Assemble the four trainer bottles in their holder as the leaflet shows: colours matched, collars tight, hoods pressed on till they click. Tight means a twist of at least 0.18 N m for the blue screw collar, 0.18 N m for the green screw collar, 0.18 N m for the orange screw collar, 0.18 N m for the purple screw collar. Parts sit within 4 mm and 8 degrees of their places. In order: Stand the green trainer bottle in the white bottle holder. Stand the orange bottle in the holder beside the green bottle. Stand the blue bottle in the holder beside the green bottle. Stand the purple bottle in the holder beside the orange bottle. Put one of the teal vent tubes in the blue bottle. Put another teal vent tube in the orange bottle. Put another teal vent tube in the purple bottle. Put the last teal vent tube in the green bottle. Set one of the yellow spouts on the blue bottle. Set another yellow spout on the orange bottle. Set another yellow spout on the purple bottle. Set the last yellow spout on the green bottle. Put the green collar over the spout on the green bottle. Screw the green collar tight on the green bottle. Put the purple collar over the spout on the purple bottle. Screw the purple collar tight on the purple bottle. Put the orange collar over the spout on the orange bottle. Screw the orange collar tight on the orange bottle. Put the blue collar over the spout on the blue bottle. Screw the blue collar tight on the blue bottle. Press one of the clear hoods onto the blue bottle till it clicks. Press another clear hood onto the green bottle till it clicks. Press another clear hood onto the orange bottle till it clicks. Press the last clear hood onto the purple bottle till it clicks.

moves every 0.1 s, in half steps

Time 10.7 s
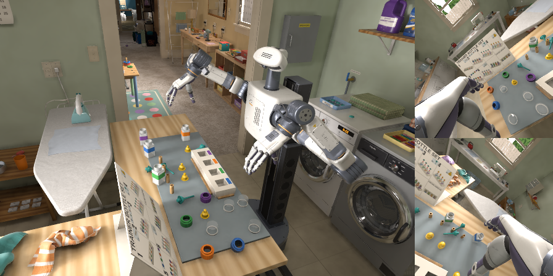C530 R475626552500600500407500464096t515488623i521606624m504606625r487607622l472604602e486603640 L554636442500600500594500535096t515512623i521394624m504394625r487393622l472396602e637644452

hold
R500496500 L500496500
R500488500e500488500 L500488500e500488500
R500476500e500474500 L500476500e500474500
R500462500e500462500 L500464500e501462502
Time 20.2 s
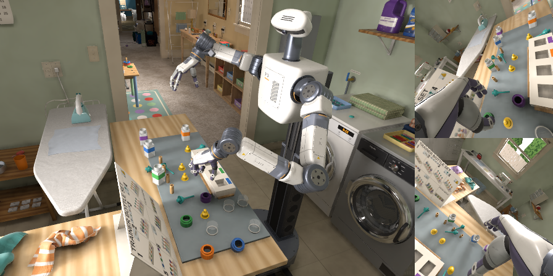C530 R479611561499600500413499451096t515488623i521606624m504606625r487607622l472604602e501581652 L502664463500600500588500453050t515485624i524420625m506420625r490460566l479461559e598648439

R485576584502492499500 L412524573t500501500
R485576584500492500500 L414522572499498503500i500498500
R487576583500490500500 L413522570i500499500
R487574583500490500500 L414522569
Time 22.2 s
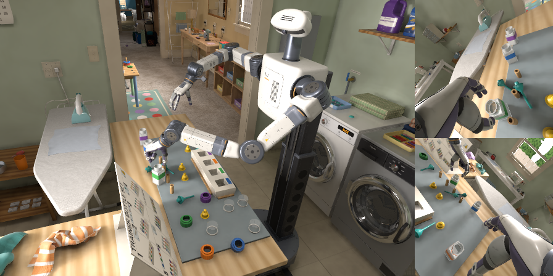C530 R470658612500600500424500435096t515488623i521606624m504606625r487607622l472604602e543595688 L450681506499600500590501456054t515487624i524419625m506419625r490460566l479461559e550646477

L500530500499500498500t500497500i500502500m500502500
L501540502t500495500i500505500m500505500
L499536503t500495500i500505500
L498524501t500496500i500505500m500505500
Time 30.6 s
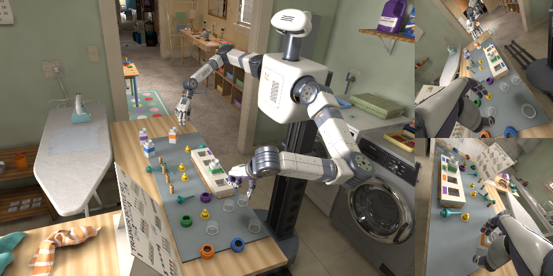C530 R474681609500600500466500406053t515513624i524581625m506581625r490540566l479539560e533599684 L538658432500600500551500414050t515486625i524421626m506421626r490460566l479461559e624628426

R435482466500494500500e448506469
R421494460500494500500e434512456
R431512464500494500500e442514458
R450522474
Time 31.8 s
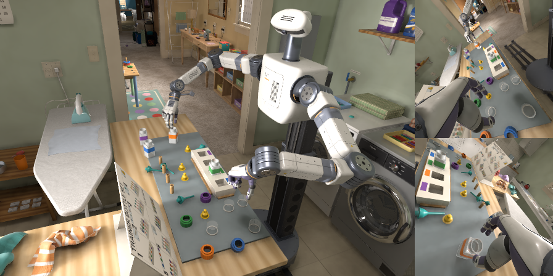C530 R457682600500600500470500405053t515513624i524581625m506581625r490540566l479539560e519603674 L538658432500600500551500414050t515486625i524421626m506421626r490460566l479461559e624628426

R501540502500498500500
R498532501t500505500i500495500m500495500
R498520501t500504500i500495500m500496500
R500508500t500504500i500495500m500496500
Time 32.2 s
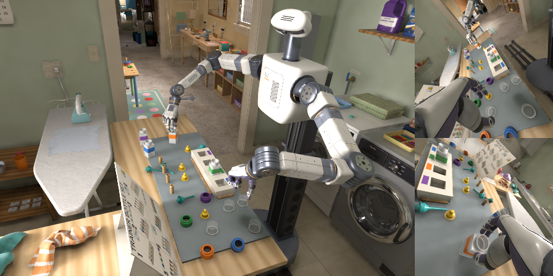C530 R457689601500600500471500404042t515518624i524575625m506575625r490540566l479539560e517605672 L538658432500600500551500414050t515486625i524421626m506421626r490460566l479461559e624628426

Ri500495500m500496500
Rt500504500i500495500m500496500
Rt500504500i500495500m500496500
Rt499500500i500495500m500496500
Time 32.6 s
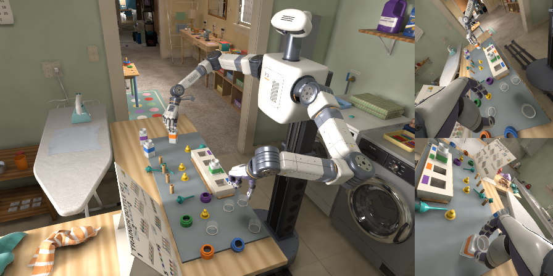C530 R457689601500600500471500404034t515521624i524569626m506571625r490540566l479539560e517605672 L538658432500600500551500414050t515486625i524421626m506421626r490460566l479461559e624628426

Rt500504499i500498499m500499499
R502484499t501513497i499495498m500496498r500501498l500500498
R504456495t502522495i499493498m500493498r500500497
R518438475500496500500t502522495i499490498m500491498r500500497l501500497
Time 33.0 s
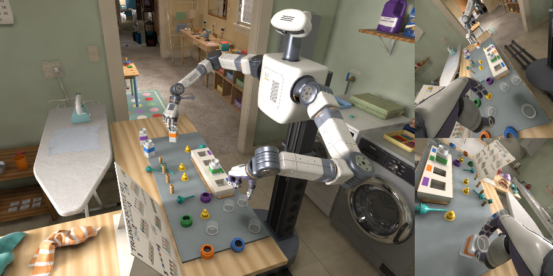C530 R458686600500600500471500404031t515523624i524568625m506570625r490540565l479539558e518604673 L538658432500600500551500414050t515486625i524421626m506421626r490460566l479461559e624628426

R539442450500490500500i499489498m500490497r500500497
R559462427500484500500i498488497m500489496r500500497l501500497
R567480417500482500500r500500497e484496486
R569490412500482500500r500500497l500500498e475496477
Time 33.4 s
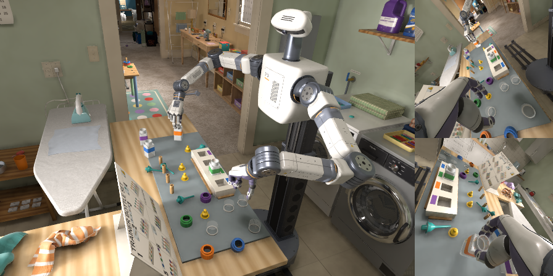C530 R468677588500600500480500402030t515524624i524568625m506570625r490540561l479539555e517602673 L539658432500600500551500414050t515486625i524421626m506421626r490460566l479461559e624628426

R570494414500482500500r500500497l500500498e469496471
R572494413499480498500e467504467
R572492413499480498500r500501498l500501498e464506462
R571492411500482500500e461508455
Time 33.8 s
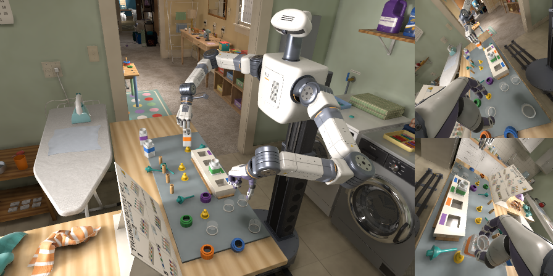C530 R482676570500600500493500400030t516524624i524568625m506570625r491540558l479540553e511602666 L538658432500600500551500414050t515486625i524421626m506421626r490460566l479461559e624628426

R570492414500482500500e459504452
R570492414499482498500r499501499l500501499
R570492414499482498500
R570494414498480501500
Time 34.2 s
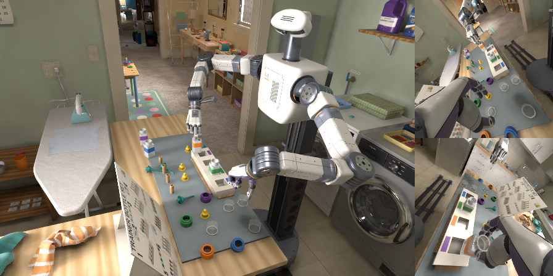C530 R496674552500600500506500400030t515524624i524568625m506570625r490541557l478541551e502604655 L538658432500600500551500414050t515486625i524421626m506421626r490460566l479461559e624628426

R572494413498480501500r500502499l500501499
R562502425500484500500e464508422
R547518444500488500500e474510437
R525522469e488514464
